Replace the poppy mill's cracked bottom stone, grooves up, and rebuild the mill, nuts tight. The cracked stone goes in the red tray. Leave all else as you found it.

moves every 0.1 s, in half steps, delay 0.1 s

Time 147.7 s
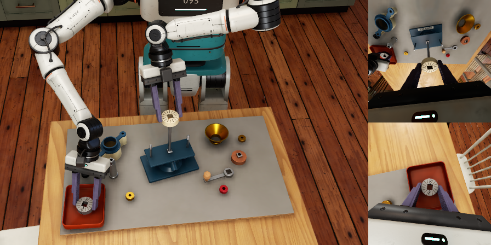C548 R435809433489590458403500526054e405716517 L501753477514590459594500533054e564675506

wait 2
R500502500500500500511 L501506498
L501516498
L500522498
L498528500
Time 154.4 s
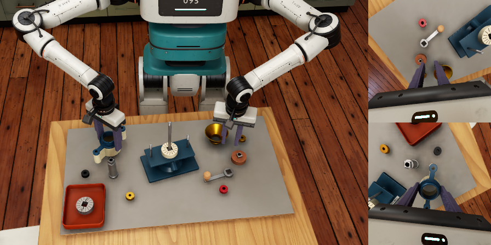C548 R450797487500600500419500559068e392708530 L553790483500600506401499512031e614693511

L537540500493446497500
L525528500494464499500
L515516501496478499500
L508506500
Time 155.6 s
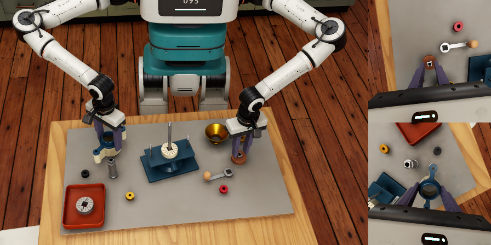C548 R450798487500600500419500559068e392708530 L562804483500600500406500466031e620699514

L500514500
L500508502
hold
hold
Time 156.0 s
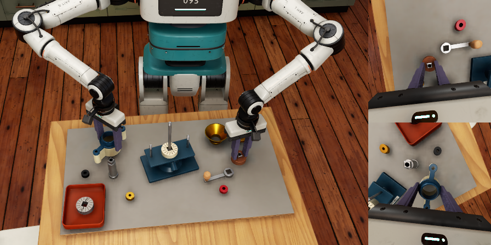C548 R450798487500600500419500559068e392708530 L562807483500600500406500466031e619701514

L500498500500498500469
hold
hold
hold
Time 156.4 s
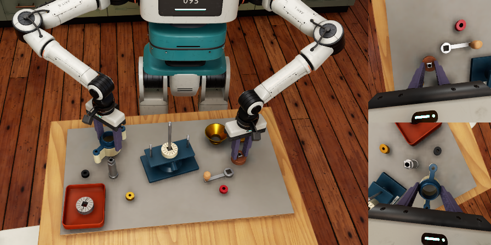C548 R450798487500600500419500559068e392708530 L562807483500600500406500465031e619701514

hold
hold
hold
L500494500
L500486500
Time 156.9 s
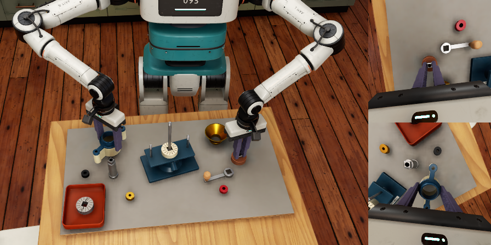C548 R450798487500600500419500559068e392708530 L562807483500600500406500465017e619701514

Re500500500 L500474500e502480501
L500468500
L500470500
L500480502
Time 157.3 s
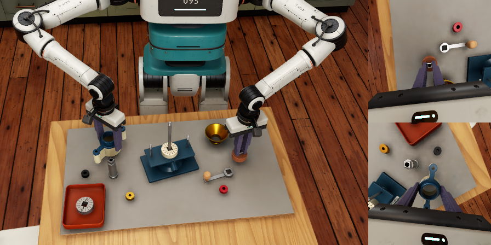C548 R450798487500600500419500559068e392708530 L562801483500600500406500465017e620698514

L500490500
hold
hold
hold
L494490499
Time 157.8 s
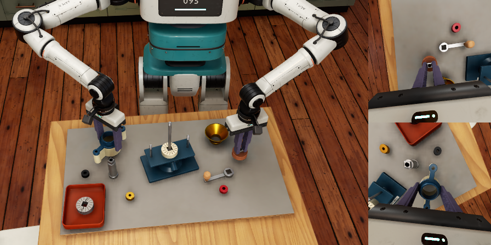C548 R450798487500600500419500559068e392708530 L562799483500600500406500465017e620696515

L484478500
L465458498
L450440495
L437424492500502498500
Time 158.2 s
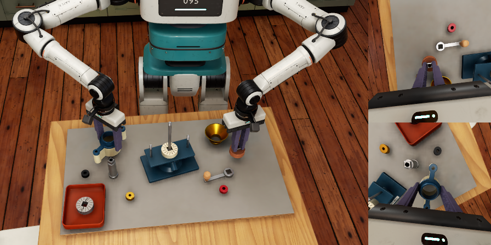C548 R450798487500600500419500559068e392708530 L558795482499600500406500465017e618694513

L429416494
L424412493e448454481
L424412493e445454484
L424412493e443458486
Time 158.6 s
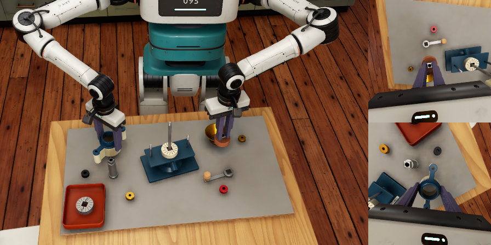C548 R450798487500600500419500559068e392708530 L543777481501600500406500466017e608686509

L426412492
L426412492
L426416492500502500500
L429432494
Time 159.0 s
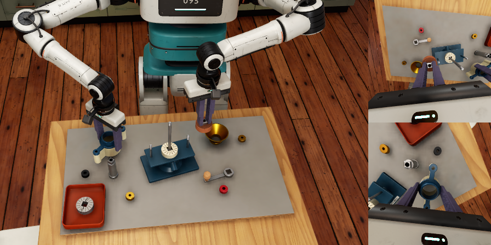C548 R450798487500600500419500559068e392708530 L526757479500600500406500466017e594677506

L431454493
L428486492
L426508492
L445516494
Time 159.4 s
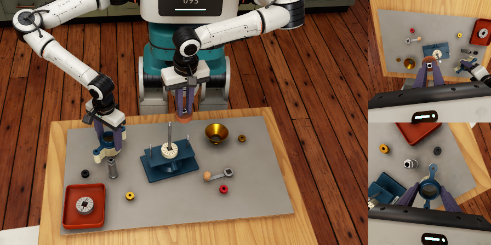C548 R450798487500600500419500559068e392708530 L510747478501600501406501467017e579673505

L468514495
L487508497499500502500
hold
hold
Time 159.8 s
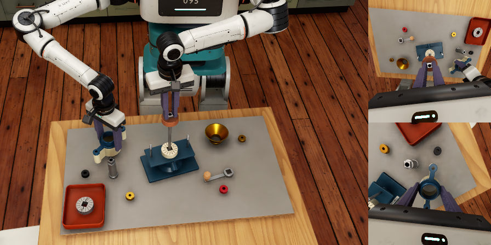C548 R450798487500600500419500559068e392708530 L501750477501600500406501467017e570676505

L500498502
hold
hold
hold
L500498502
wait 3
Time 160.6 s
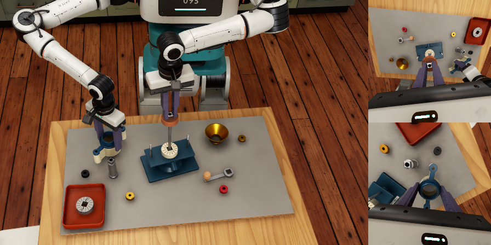C548 R450798487500600500419500559068e392708530 L501750477500600500406500467017e571676505

L502508500
L502516500
L500524500
L500532502
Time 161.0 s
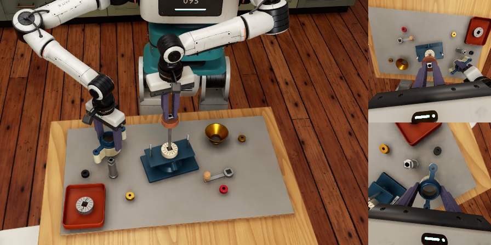C548 R450798487500600500419500559068e392708530 L501752477500600500406500467017e571677504

L500550502
L500564500
L500574500
L500576502
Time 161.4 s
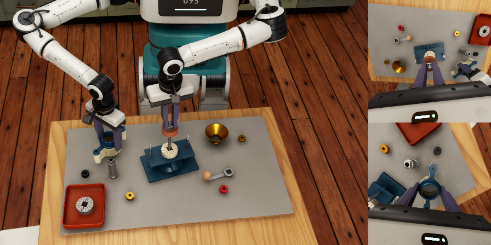C548 R450798487500600500419500559068e392708530 L501764477500600500406500467017e570682503

L500572502
L500564500
L500548500
L500532500
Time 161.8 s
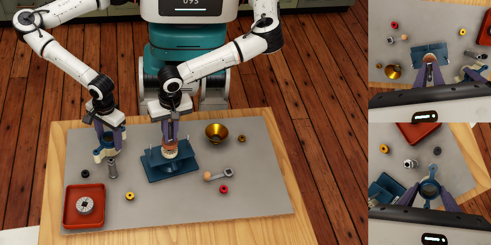C548 R450798487500600500419500559068e392708530 L501780477500600500406500467017e569690501

L500524500
L500518500
L500508500
hold
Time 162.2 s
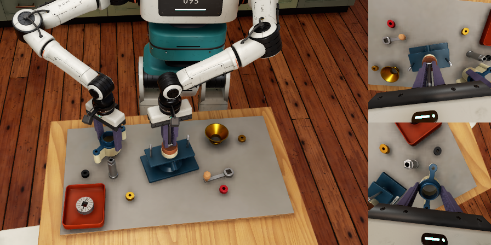C548 R450798487500600500419500559068e392708530 L501785477500600500406500467017e568694501

hold
L502500501500500500514
hold
L500500500
hold
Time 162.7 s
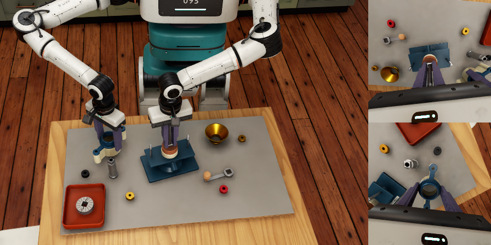C548 R450798487500600500419500559068e392708530 L501785477500600500406500467017e569694501

hold
hold
L500492500
L500480500
L500460502
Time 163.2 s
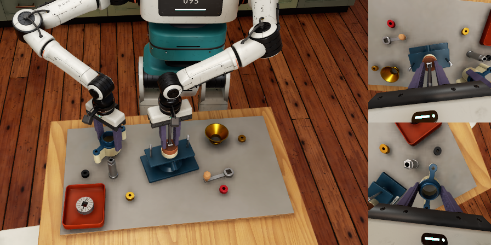C548 R450798487500600500419500559068e392708530 L501785477500600500406500467031e568694501

L500438502
R504490501 L502424501
R508480500500502500500 L502418500
R516462496500504500500 L500418500e502454510
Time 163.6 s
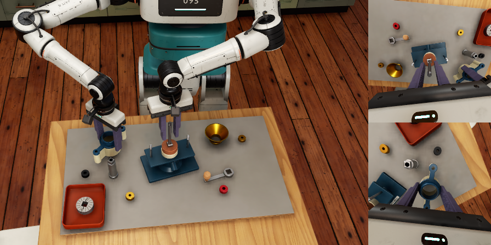C548 R450797487500600500419500559068e392708530 L501772477500600500406500467031e570687502

R525444494498508500500 L500420500e501452512
R536424494498512500500 L512426506500498500510e512462509
R541408492500514500500 L532438513500492500500e535464510
R548400493500516500500 L557454524500482500500
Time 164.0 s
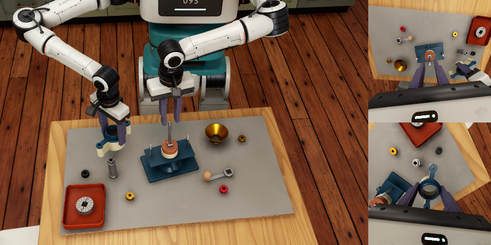C548 R455786486500600500423500564068e394704527 L502754477500600500406500466031e572677504

R549400491500516500500e528456469 L584474536500474500500
R549400491500516500500 L603492544502470500500
R549400491500518500500 L611506546502468500500
R557406491500520498500 L605528545502468500500
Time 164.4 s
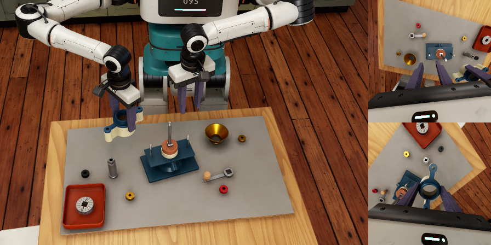C548 R466765484500600500432500573068e400696520 L519748484500600499413499450041e590671508

R571418488498524499500 L596556541502470500500
R582440483498528500500 L584578536501474498500
R594468482500530500500 L571592531501478498500
R592488483500528500500 L562600527502480500500
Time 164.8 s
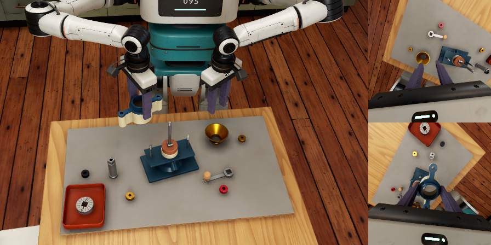C548 R481747481500600500447500585068e412688511 L541759493500600499427499432041e611673514

R580500483498526499500e569488470 L559602525500482500500e542540511
R559504488498520499500e551492480 L560600527500482500500
R537502493500512498500e532496488 L560598527500482500500
R520500497500506498500 L557594524500482500500
